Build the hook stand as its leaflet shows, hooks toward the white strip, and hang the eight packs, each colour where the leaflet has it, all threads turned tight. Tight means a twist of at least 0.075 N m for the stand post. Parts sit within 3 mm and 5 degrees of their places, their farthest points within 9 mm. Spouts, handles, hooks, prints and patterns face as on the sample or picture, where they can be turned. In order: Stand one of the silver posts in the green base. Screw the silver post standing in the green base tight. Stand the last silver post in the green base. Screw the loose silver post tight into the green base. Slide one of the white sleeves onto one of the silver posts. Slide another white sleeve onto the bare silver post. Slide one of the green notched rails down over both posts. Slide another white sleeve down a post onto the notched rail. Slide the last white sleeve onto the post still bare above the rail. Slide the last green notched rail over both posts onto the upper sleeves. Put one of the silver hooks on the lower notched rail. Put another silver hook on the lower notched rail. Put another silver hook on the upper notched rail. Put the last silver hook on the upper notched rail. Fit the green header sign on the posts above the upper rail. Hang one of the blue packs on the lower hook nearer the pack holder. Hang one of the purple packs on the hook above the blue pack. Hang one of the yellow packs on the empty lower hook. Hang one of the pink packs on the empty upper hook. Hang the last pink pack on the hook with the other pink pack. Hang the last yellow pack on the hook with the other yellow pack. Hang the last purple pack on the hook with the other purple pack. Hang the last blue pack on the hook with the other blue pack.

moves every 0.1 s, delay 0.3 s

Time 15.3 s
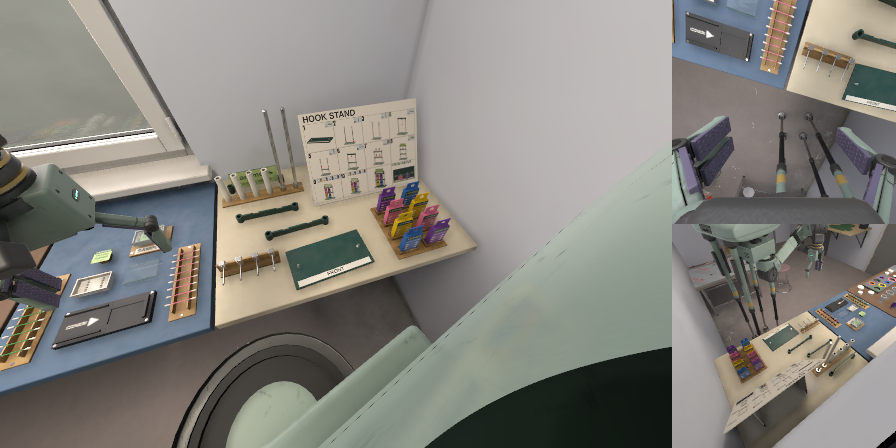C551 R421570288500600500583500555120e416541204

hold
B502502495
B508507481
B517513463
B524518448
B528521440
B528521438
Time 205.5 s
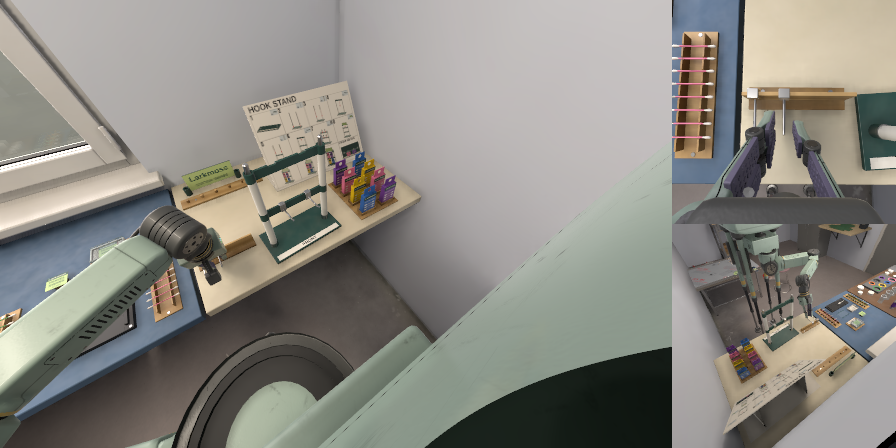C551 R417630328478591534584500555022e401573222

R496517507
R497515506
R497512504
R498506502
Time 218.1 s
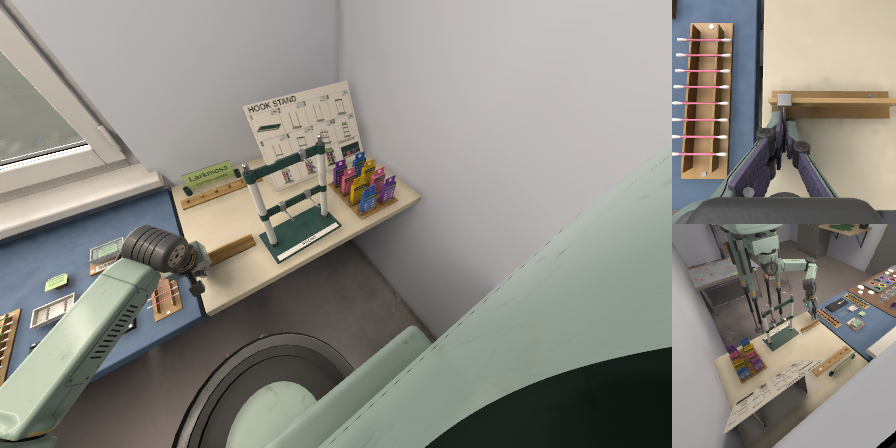C551 R406639325478592533584500555003e404590216

hold
R500490500
R501478500e498491501
R503464500e497486503
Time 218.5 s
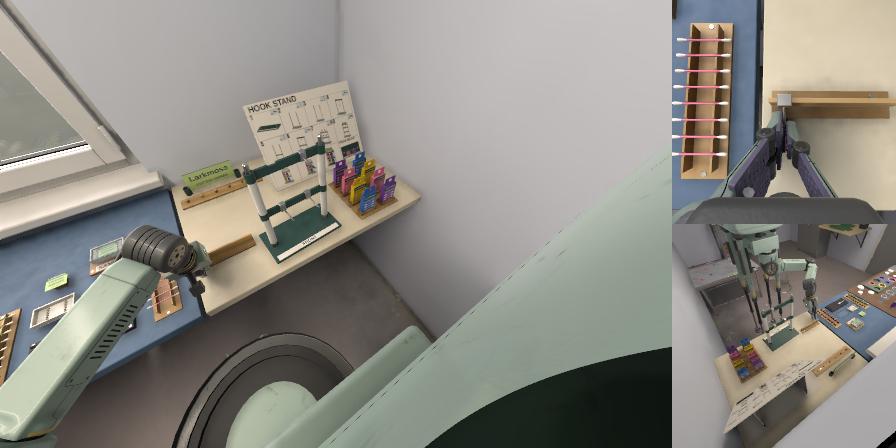C551 R406639325478592534584500555003e404590216

R506457500
R513452500500499500500
R521450500
R526449501500499500500
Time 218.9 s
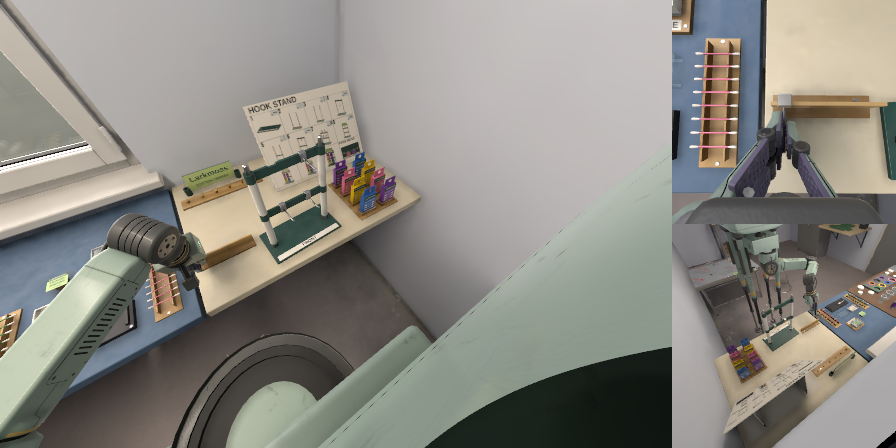C551 R407628325478592534584500555003e403588217

R528452502500499500500
R529452504
R529453505500499499500
R529453508e500467528
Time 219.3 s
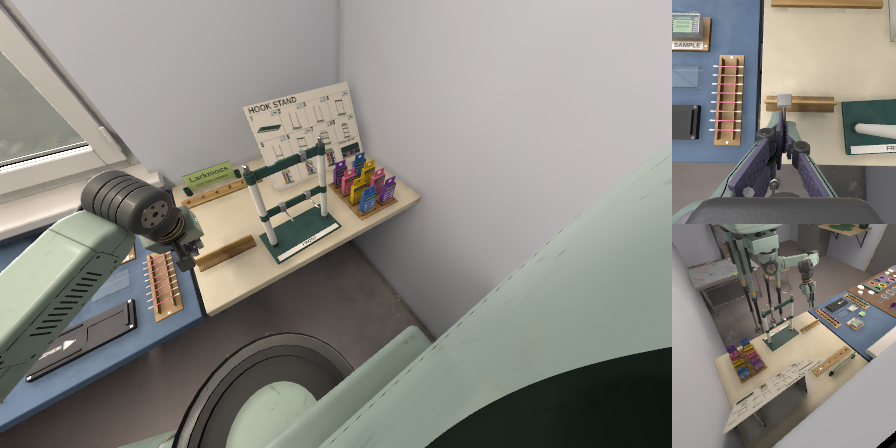C551 R416607325477591533583500556003e401575221

R529454511500499500500e502466531
R529455514499499500500e504464534
R531455517
R533460520500499499500
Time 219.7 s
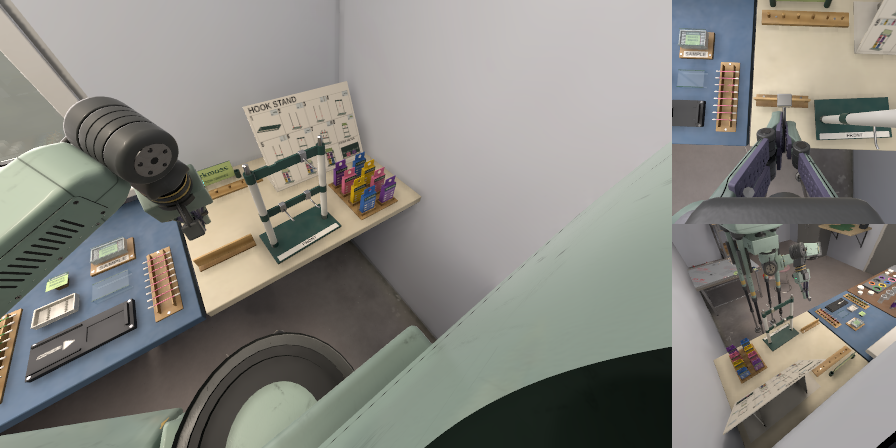C551 R428587328477592533582500557003e400560231

R535464523
R539472525500499500500
R544479527500499500500
R544493526500499500500
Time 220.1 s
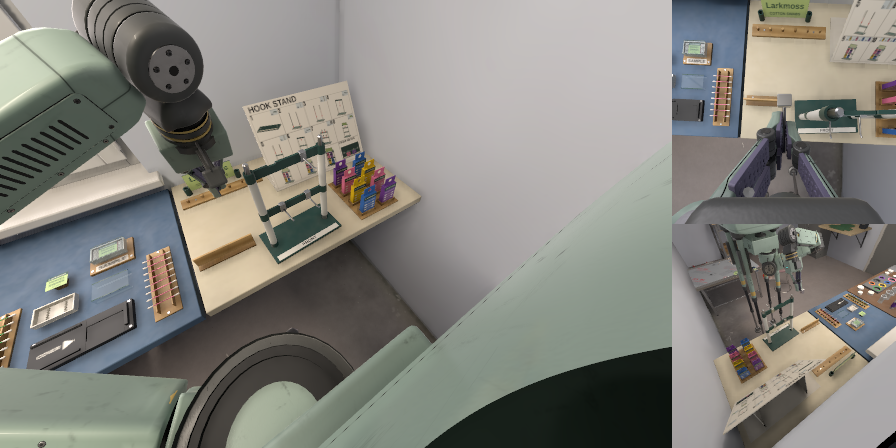C551 R442568335477592532581500558003e403544246

R540506523500499499500e513497545
R530517516e506509538
R519523510e501510522
R508519504e499506508
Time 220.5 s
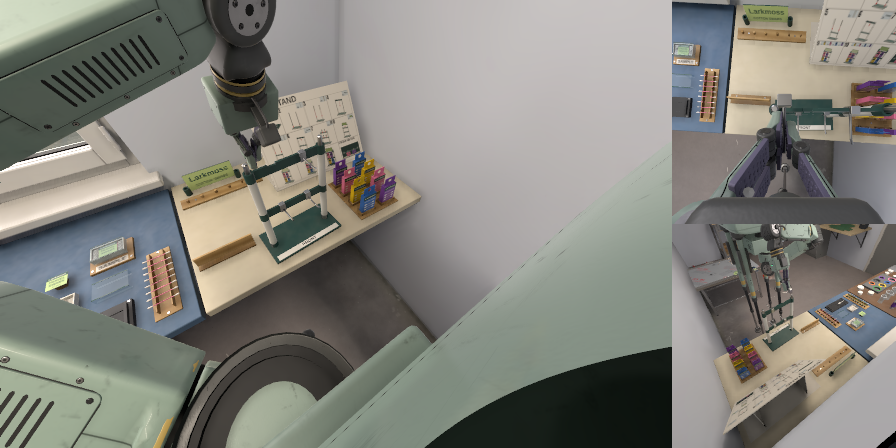C551 R460562346476592531580501560003e412530264

R502511500
R500505500
hold
R500500500
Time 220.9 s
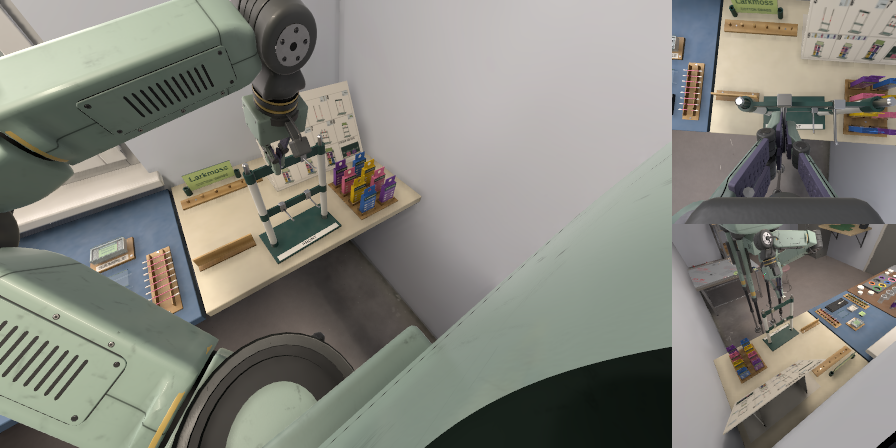C551 R467569350477592531580500560003e414533275

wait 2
R500501500500499500500
R499503500
R499505500
R499506500
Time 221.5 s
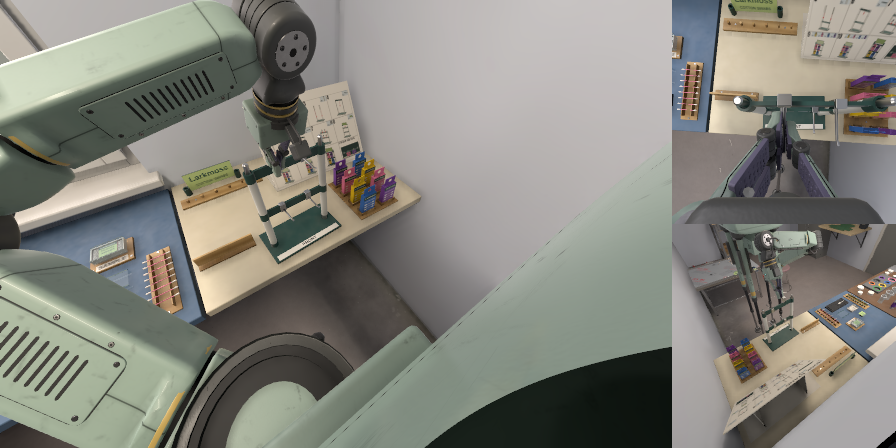C551 R467570350477592531580500560003e413534275

R500506500
R500506500
R500506500
R500506500
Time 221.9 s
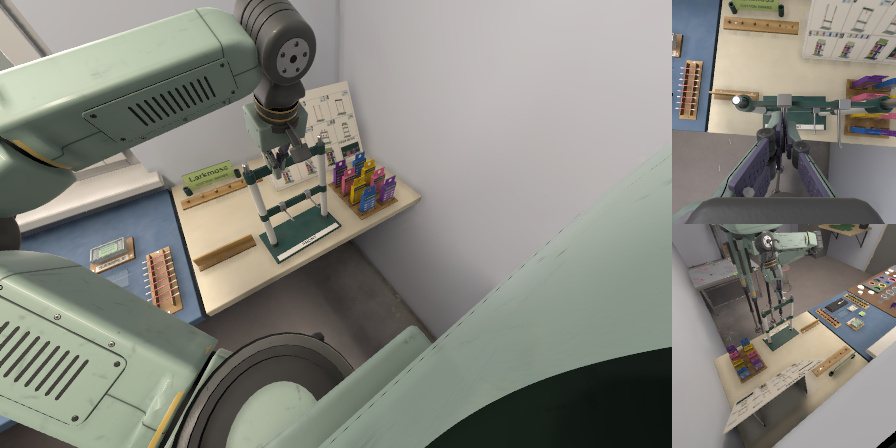C551 R467572350477592531579500561003e413534274

R500505500
R500505500501500499500
R500506500
R500506500500500500500
